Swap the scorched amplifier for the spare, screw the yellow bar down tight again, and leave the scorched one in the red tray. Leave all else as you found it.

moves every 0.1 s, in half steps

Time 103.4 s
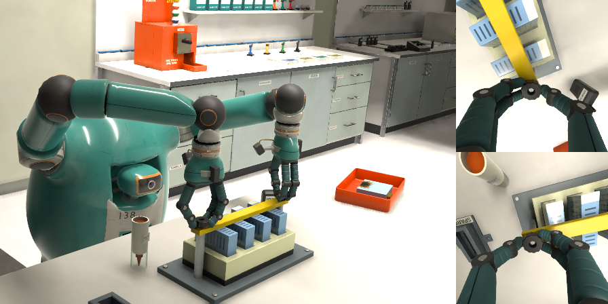C518 R496636548500600500587500550022t500480645i512518646m488520646e421577552 L543637596500600500475500597022t500520645i512481646m488481646e548599668

R502496499500528500500t500499500i500501500m500501500 L499498498500528500500t500501500i500499500m500499500
R499494498500498500500t500498500i500502500m500502500 L499496498500498500500t500502500i500498500m500498500
R499494498500474500500t500498500i500503500m500503500 L499494498501474502500t500502500i500497500m500497500
R500496500500440500500t500497500i500503500m500504500 L500494500500440500500t500503500i500496500m500496500
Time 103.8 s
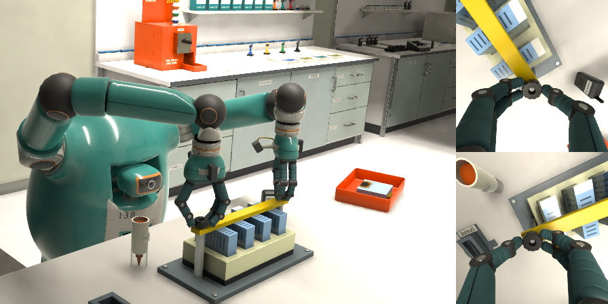C518 R496635548500600500589500546028t500476646i512521647m488522646e422577553 L543636596499600500478500598028t500524645i512479646m488479646e548599668

R500500500500408500500t500494500i500507500m500506500 L500498500500408500500t500505500i500494500m500494500e496486505
R500502500500394500500 L500500500500394500500t500505500
R500500500500392500500t500497500m500503500 L500500500500392500500t500503500
R497502499500390500500 L500502500500390500500
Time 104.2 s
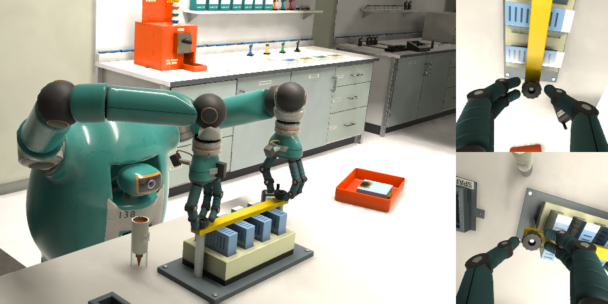C518 R496635548500600500535500594040t500471646i512527647m488527647e422581550 L543636596499600500418499558038t500529645i512474646m488473646e547596668

R500500500500390500500 L500498500500390500500
R500498500500392500500e501510493 L500498500500392500500e495482503
R501498502500392500500 L501500502500392500500i500499500
R499498503500392500500 L499500503500390500500
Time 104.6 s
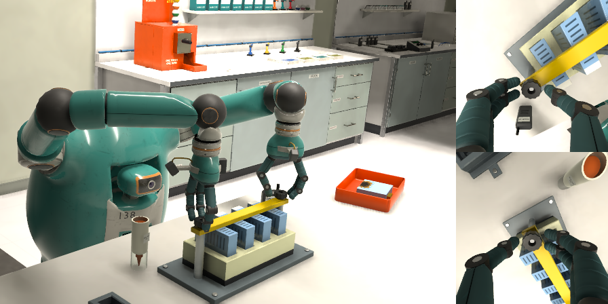C518 R496635547500600500465500594040t500471646i512528647m488528647e422584548 L543636596499600500400499490039t500529645i512473646m488473646e546593669

R500500500500390500500 L500498500499390498500
R500500500500390500500 L500498500500392500500
R500500500500392500500 L500500500500392500500e493482504
R500498500500392500500 L500498500500392500500
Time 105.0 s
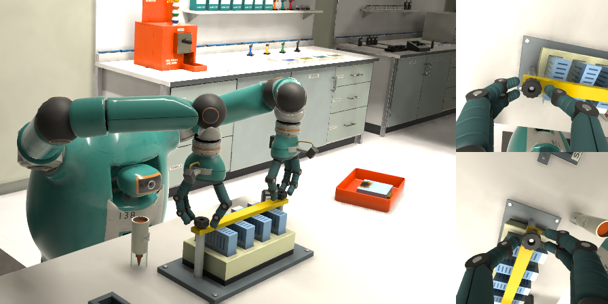C518 R496635548500600500404500529040t500471646i512528647m488528647e422588546 L543636596499600500448500415039t500529645i512472646m488473646e545591670

R500500500500392500500e500510496 L500498500500392500500
R501500502500392500500 L500500500500390500500
R500500500500390500500 L500500500500390500500
R500500500500390500500 L501500502500392500500
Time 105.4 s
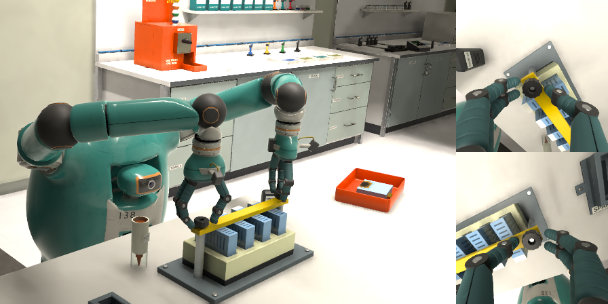C518 R496635548500600499409500459040t500471646i512528647m488528647e423591545 L543636596499600500516500401039t500529645i512472646m488473646e544588670

R500500500500392500500 L500498500500392500500e490480503
R500500500500392500500 L500498500500392500500
R500498500500390500500 L500498500500392500500
R500500500500390500500e501508497 L500500500500390500500
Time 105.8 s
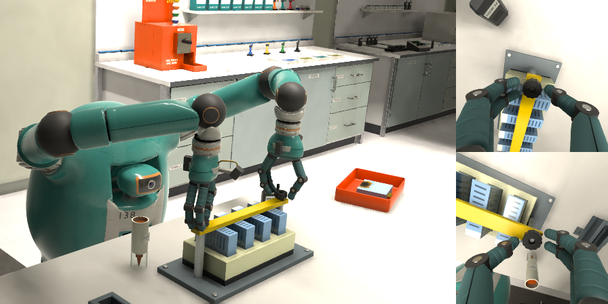C518 R496635548501600500467500406040t500471646i512528647m488528647e423594543 L543636596499600500583500444039t500529645i512472646m488473646e542584671

R500500500500392500500 L500500500500390500500
R500500500500392500500 L500500500500392500500
R500500500500392500500 L500500500500392500500e486478499
R500500500500392500500 L500500500500392500500
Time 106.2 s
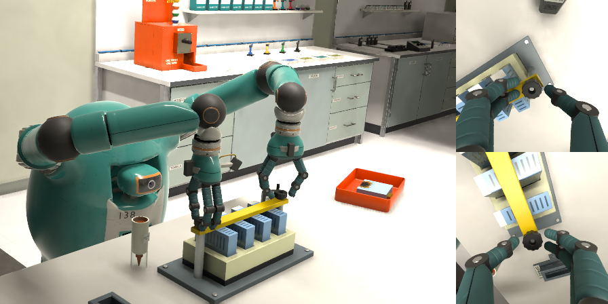C518 R496635548501600500555499416040t500471646i512528647m488528647e424596543 L543636596499600500595501532039t500529645i512472646m488473646e539580671

R500502500500390500500 L500500500500392500500
R500502500500390500500e504508498 L501502502500390500500
R500502500500398500500t500504500i500496500m500496500 L501502502500398500500t500496500i500503500m500504500
R500502500500436500500t500505500i500495500m500495500 L500502500500434500500t500495500i500504500
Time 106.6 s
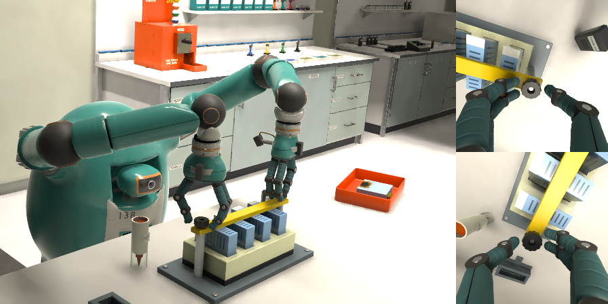C518 R496635548501600500598499481039t500471646i512527647m488527647e424599542 L543636596500600500544500590038t500528645i512473646m488473646e537576671

R500502500500474500500t500505500i500495500 L499502498500474500500m500504500
Rt500505500i500495500m500495500 L500500500500494500500t500495500i500504500m500504500
Rt500505500i500495500m500495500 Lt500495500i500504500m500504500
Rt500501500i500495500m500495500 Lt500495500m500504500
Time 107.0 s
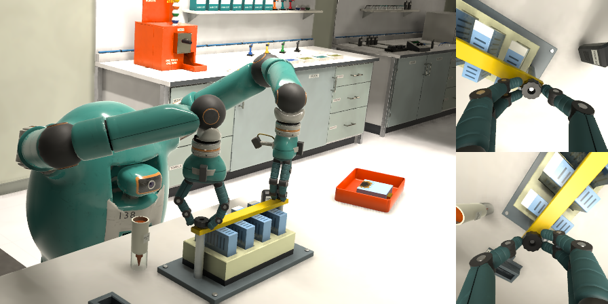C518 R496636548501600500600499493028t500476646i512521647m488522647e424599542 L543636596500600500532500595028t500523646i512478646m488478646e536576671

Ri500495500m500499500 Lt500501500i500504501m500504500
Rt500509497i500494498m500494498 L500500500500502500500m500499500
R500500500501508502500t500523491i500485494m500484494 L500500500500508500500t500492498i500504499m500505499
R500500500500520500500t500533484i500478490m500476490 L500500500500520500500t500477491i500513495m500514495
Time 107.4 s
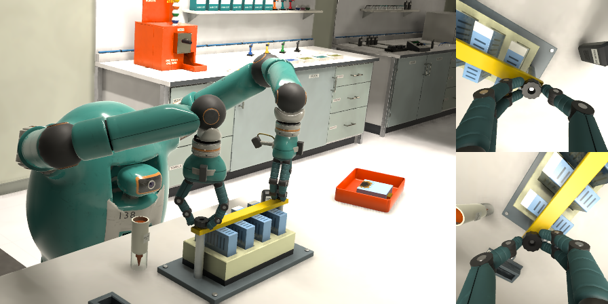C518 R496636548501600500600500490024t500478645i512519647m488520646e425599542 L543636596500600500535500594027t500523646i512480647m488479647e536576671

R500498500498552501500t500526489i500482493m500481493 L500500500500548500500t500467484i500523490m500525490
R500498500500582500500t500525489i500482493m500481493 L500500500500574500500t500465481i500526488m500527488
R500498500500596500500t500527488i500480492m500480492 L499500498500586500500i500526488m500527488
R500498500500598500500e496484505 L497498499500588500500m500527488
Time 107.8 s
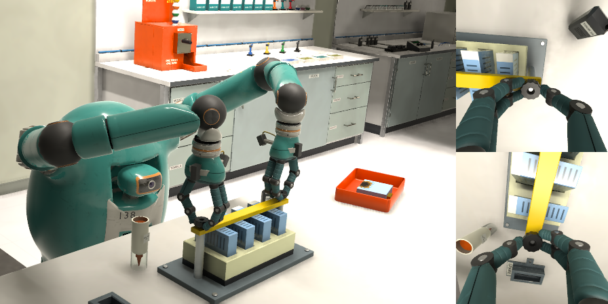C518 R496636548500600500586500449023t500479645i512518646m488519646e424598542 L543636596500600500569500573022t500520645i512481646m488481646e539579671

R500498500500598500500 L497498499500588500500
R499498498500598500500 L496498500500588500500e505508497
R497498499500598500500 L496498502500588500500
R496498497500600500500 L496500502500588500500
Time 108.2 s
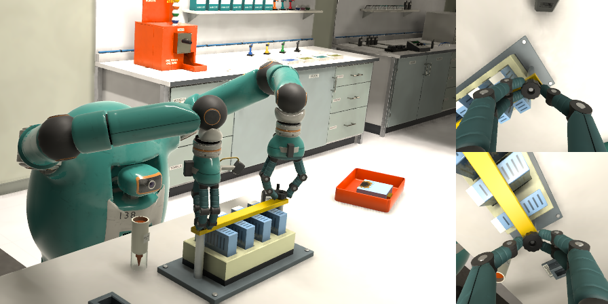C518 R497636548500600500521500402023t500479645i512518646m488519646e424595543 L543636596500600499600500507022t500520645i512481646m488481646e540581671

R495498498500600500500t500530485i500478490m500477490 L495498503500588500500
R494498501500600500500t500533482i500475489m500475489 L497498504502590499500
R494498501500598500500t500534481i500474488m500474488 L497498504502590499500
R494498501500598500500e494482506 L497498504502588499500
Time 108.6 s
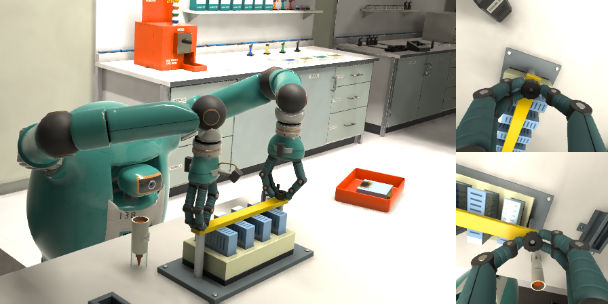C518 R497636548501600500457500409022t500479645i512518646m488519646e423594543 L543636596500600500587500451022t500520645i512481646m488481646e543585671

R495498503498598501500 L498498505500588500500
R495498503501592502500 L498498505500582500500
R493498504501558502500 L498498505502552499500
hold
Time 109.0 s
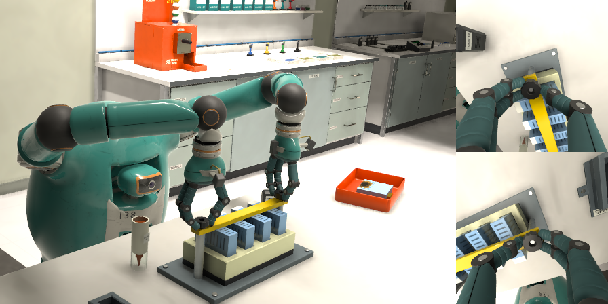C518 R497636547501600500409501459022t500479645i512518646m488519646e422591545 L543636596499600500542500409022t500520645i512481646m488481646e544587671

hold
R494498506500500500500
hold
hold
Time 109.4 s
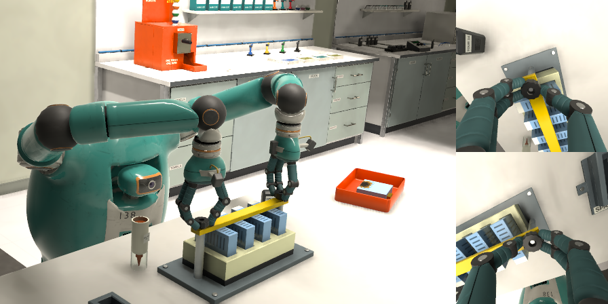C518 R497636547501600500408501460022t500479645i512518646m488519646e422591545 L543636596500600500540500409022t500520645i512481646m488481646e544587670

R494498506501522502500 L500498504500522500500e499496503
R494498506501544502500 L500498504500546500500
R496498505501554502500 L500498504500554500500
R497498506500552500500 L500498504500552500500
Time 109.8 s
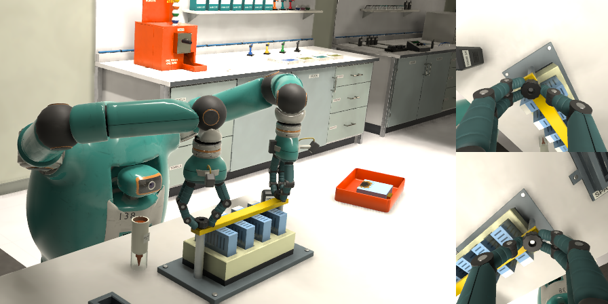C518 R497636547501600500401501486022t500479645i512518646m488519646e422590545 L543636596499600500514500401022t500520645i512481646m488481646e544588670

R497498506500532500500 L501498506500532500500
hold
hold
R497498506501526502500e497488506 L500498504502526499500
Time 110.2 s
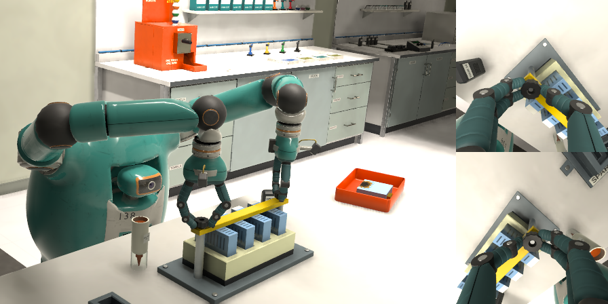C518 R497636547501600500400501501022t500479645i512518646m488519646e422590545 L543636596499600500500500400022t500520645i512481646m488481646e545589670

R497498506500552500500 L502498504502554499500
R497498506500562500500 L502498504500564500500
R497498506501564502500 L502498504499564498500
R499498507501566502500 L502498504499564498500
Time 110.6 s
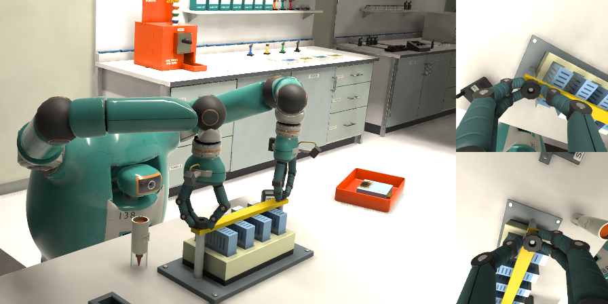C518 R497636547501600500407501537022t500479645i512518646m488519646e422587546 L543636596499600500463500407022t500520645i512481646m488481646e545590670

R499498507500560500500 L502498504500560500500
R499496507500536500500 L504498503500538500500
R499496507500512500500
hold
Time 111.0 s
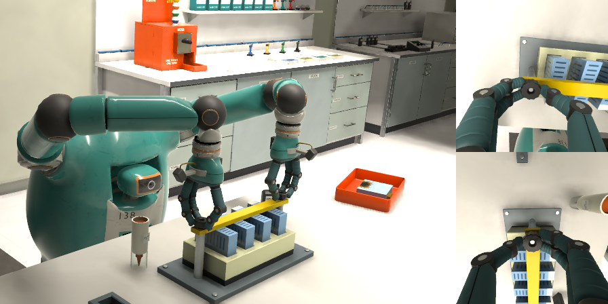C518 R496636547501600499426501567022t500479645i512518646m488519646e422586547 L543637596499600500433499426022t500520645i512481646m488481646e546592669

hold
R501498506500526500500 L504498503500526500500
R501498506500554500500 L503498501500552500500i500525489m500527487
R501496506500564500500 L503498501499562498500
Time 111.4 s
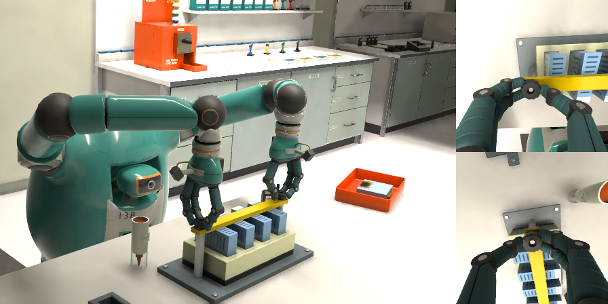C518 R496636547501600499441501581022t500479645i512518646m488519646e422585547 L543637596499600500420499440022t500520645i512481646m488481646e546593669

R501496506502564499500 L503498501499564498500e500502500
R503498505502564499500 L503498501500566500500
R503498505500560500500 L502498499500560500500
R503496505500536500500 L502498499498538501500
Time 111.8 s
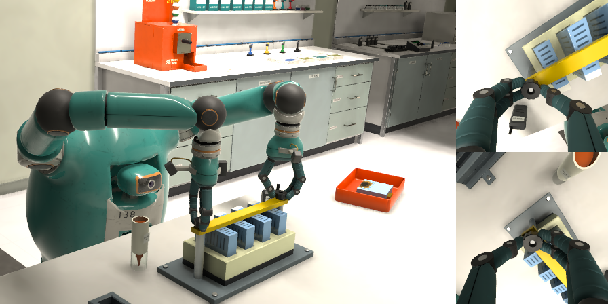C518 R496636547501600499485501599022t500479645i512518646m488519646e422584548 L543637596499600501401500484022t500520645i512481646m488481646e546594669

R503496505500512500500
hold
hold
R503496505500526500500 L502498499500526500500
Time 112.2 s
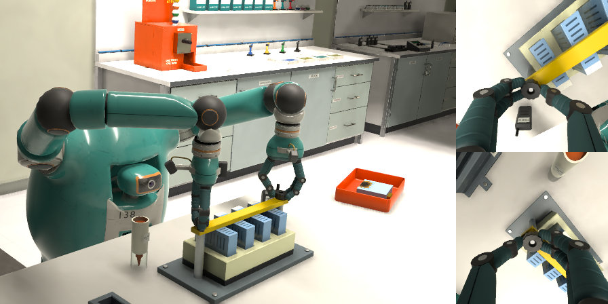C518 R496636547500600499491501600022t500479645i512518646m488519646e422583548 L543637596499600500400499490022t500520645i512481646m488481646e546594669

R504496503500552500500 L502498499500554500500
R504496503500562500500e501484511 L501498497500564500500
R504496503499564498500 L501498497499564498500e501502497
R503496501499564498500 L501498497498564501500
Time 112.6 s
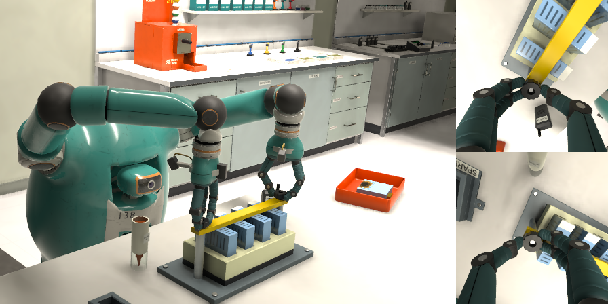C518 R496636547500600499534501594022t500479645i512518646m488519646e422581550 L543637596500600501406499533022t500520645i512481646m488481646e547596668

R503496501502560499500 L501498497498560501500
R504496500500538500500 L500498496498538501500
L500498496500514500500
R504496500499502498500
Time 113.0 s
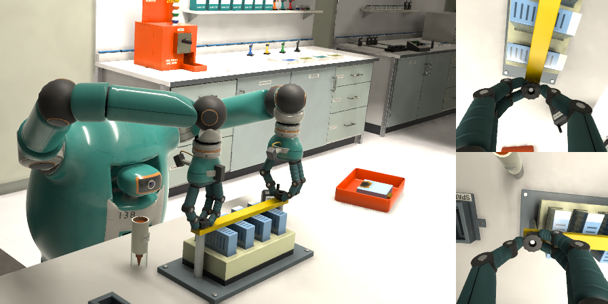C518 R496636548500600500559500581022t500479645i512518646m488519646e422580551 L543637596499600500419499559022t500520645i512481646m488481646e547597668

hold
hold
R504496500500522500500 L500498496498524501500
R504496498500548500500 L498498496498548501500
